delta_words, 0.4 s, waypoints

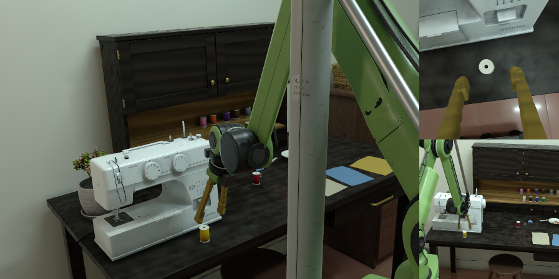R -26 553 1082, -22 94 27, 79 1 61, 64. Camera 649, -2 30 96, 100 5 0

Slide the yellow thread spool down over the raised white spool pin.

R left 22 down 55 away 21 tipaway 0
